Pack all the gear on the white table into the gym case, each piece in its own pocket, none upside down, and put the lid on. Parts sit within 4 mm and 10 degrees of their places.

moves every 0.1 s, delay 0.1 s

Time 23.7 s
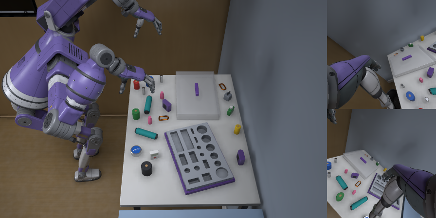C549 R470709459500600500597500522096t515488623i521606624m504606625r487607622e404710416 L478709551500600500403500478096t515512623i521394624m504394625r487393622e431673617

hold
R500497500 L500497500e504505499
R499490500e503495501 L499490500e509510498
R499482500e505489501 L499482500e510508496
R500475500500500499500e506483501 L500475500500500499500e510505493
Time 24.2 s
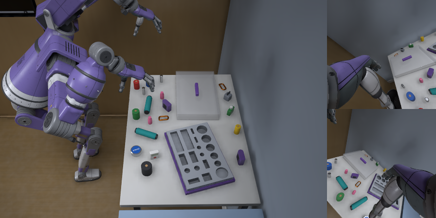C549 R469706459500600500597500522096t515488623i521606624m504606625r487607622e405708416 L478706551500600500403500478096t515512623i521394624m504394625r487393622e433675617

R500475500e505480501 L500474500e508502492
R500480500e502482501 L500481500e505498493
R500484500e501485500 L500485499e504497494
R500485500e501486500 L500485500e504498494
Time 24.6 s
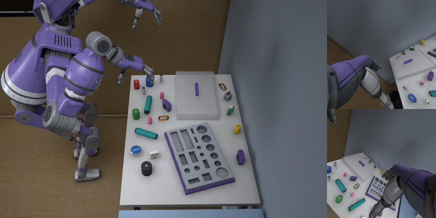C549 R469696459501600500597499522096t515488623i521606624m504606625r487607622e407700416 L478696551501600500403501478096t515512623i521394624m504394625r487393622e436676614

R500485500e501485500 L500485500e505500493
R501488500e500487500 L501489500500500501500e504500494
R501495500500500501500e501494501 Le502500497
hold
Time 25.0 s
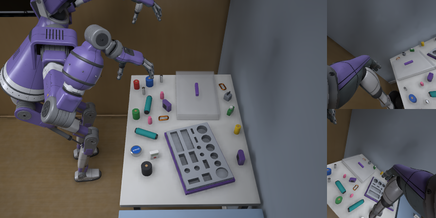C549 R470690459500600500597500522096t515488623i521606624m504606625r487607622e407694416 L478690551500600500403500478096t515512623i521394624m504394625r487393622e438676612

L500501500
hold
R500499500
hold
hold
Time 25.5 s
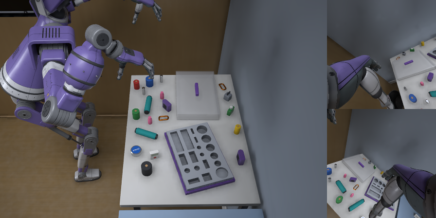C549 R470690459500600500597500522096t515488623i521606624m504606625r487607622e408694416 L478690551500600500403500478096t515512623i521394624m504394625r487393622e438676612

R501501501
R502503502
R504505503501499500500
R506506505e503504501
R507508506501499500500e505504502
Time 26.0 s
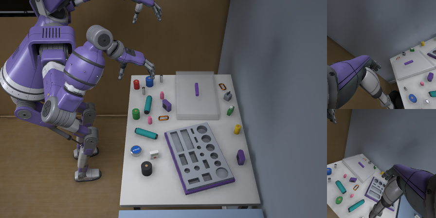C549 R471692460500600501597500523096t515488623i521606624m504606625r487607622e408694416 L478690551500600500403500478096t515512623i521394624m504394625r487393622e438676612

R508509507502499500500e503505501
R509511509502499500500e505506502
R509512511502498500500e505506502
R510513513502498500500e505504502
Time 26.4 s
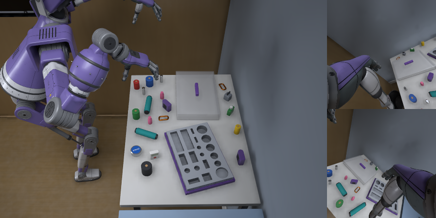C549 R474696463499600503597500524096t515488623i521606624m504606625r487607622e410696417 L478690551500600500403500478096t515512623i521394624m504394625r487393622e438676612

R511515514502497500500e507506503
R512516516502497500500e509507504
R512516519502496500500e511506505
R511516520502496500500e511506505
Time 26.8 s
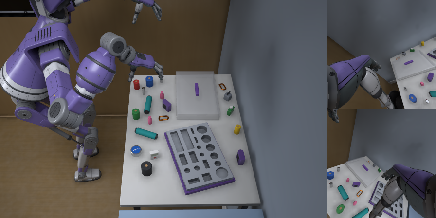C549 R479702470499600505596500528096t515488623i521606624m504606625r487607622e413698418 L478690551500600500403500478096t515512623i521394624m504394625r487393622e438676612

R510517522502496500500e511506505
R510518524501495500500
R509517524501494499500e510502505
R508517525501494499500e510503505
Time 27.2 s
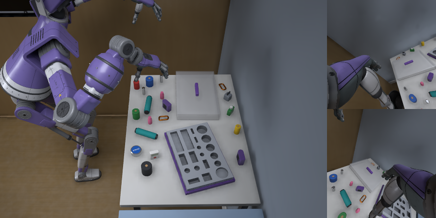C549 R483710479498600507594499535096t515488623i521606624m504606625r487607622e417700420 L478690551500600500403500478096t515512623i521394624m504394625r487393622e438676611

R506517526500495500500e513501506
R505517526500495500500e513500506
R504516524500494499500e510499505
R503515523500494499500e509496505
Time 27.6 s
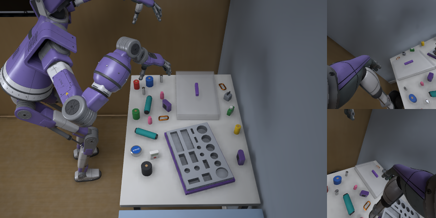C549 R486717491498600507590499543096t515488623i521606624m504606625r487607622e423701423 L478690551500600500403500478096t515512623i521394624m504394625r487393622e438676611

R502515522499494499500e509494504
R501515521499494499500e510494506
R500514518499494499500e509495506
R499513516499495499500e507494504
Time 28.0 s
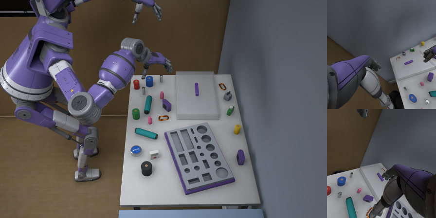C549 R487724500499600505586498551096t515488623i521606624m504606625r487607622e428699426 L478690551500600500403500478096t515512623i521394624m504394625r487393622e438676611

R499512514498496499500e508494505
R499511512498496499500e506494503
R499510510499496500500e505494503
R499508508499497500500e504495502
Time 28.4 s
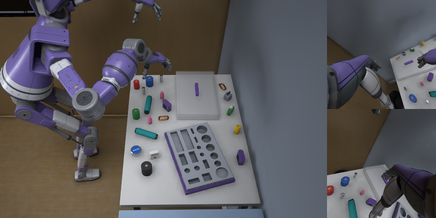C549 R487729507500600503582499557096t515488623i521606624m504606625r487607622e431697427 L478690551500600500403500478096t515512623i521394624m504394625r487393622e438676611

R499507506499497499500e503495502
R498506505499498500500e503497502
R499505503499499500500e502497501
R500503502499499500500
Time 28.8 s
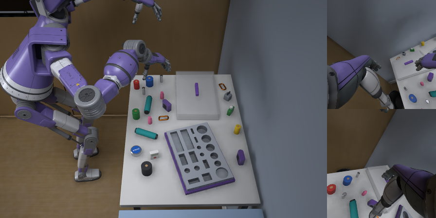C549 R487732510500600501580500560096t515488623i521606624m504606625r487607622e432695428 L478690551500600500403500478096t515512623i521394624m504394625r487393622e438676611

R500501501
hold
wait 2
B501498499
B502495498
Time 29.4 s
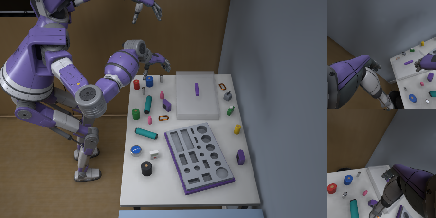C549 R487733510500600500579500561096t515488623i521606624m504606625r487607622e433694429 L478690551500600500403500478096t515512623i521394624m504394625r487393622e438676611

L501500499 B503491498
B504488497
B506485495
R500500500 B507482494
